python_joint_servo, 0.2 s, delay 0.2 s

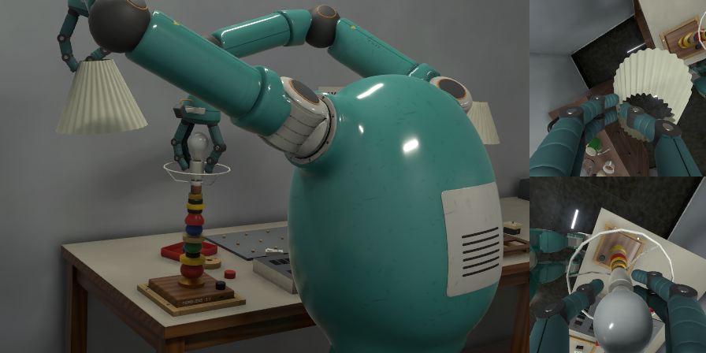R joints 133 16 -94 81 124 -74 67, 365 151 298, 1 1 -100, 96 29 1, 36, tips 0 -27 146, 12 26 147, -12 26 147. L joints 133 96 -86 97 -74 115 -100, 390 424 502, 13 17 -98, -61 -76 -22, 0, tips 0 9 145, 12 -6 147, -12 -6 147. Torso joints 473. Base. Camera -885 1181 601, 70 -69 -19, -69 -72 7
right.servo_j([2.319, 0.288, -1.646, 1.411, 2.170, -1.287, 1.164])
right.gripper.move(0.036)
right.move_thumb(0.000, -0.027, 0.146)
right.move_index(0.012, 0.026, 0.147)
right.move_middle(-0.012, 0.026, 0.147)
left.servo_j([2.318, 1.668, -1.495, 1.690, -1.298, 2.007, -1.748])
left.gripper.move(0.000)
left.move_thumb(0.000, 0.009, 0.145)
left.move_index(0.012, -0.006, 0.147)
left.move_middle(-0.012, -0.006, 0.147)
torso.move(0.473)
base.move(0.000, 0.000, 0.000)

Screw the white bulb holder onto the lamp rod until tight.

right.servo_j([2.216, 0.295, -1.512, 1.417, 2.035, -1.389, 0.303])
right.gripper.move(0.035)
right.move_middle(-0.012, 0.025, 0.147)
left.servo_j([2.318, 1.668, -1.495, 1.690, -1.297, 2.008, -1.748])
left.move_thumb(0.000, 0.001, 0.142)
left.move_index(0.012, 0.000, 0.144)
left.move_middle(-0.012, 0.000, 0.144)
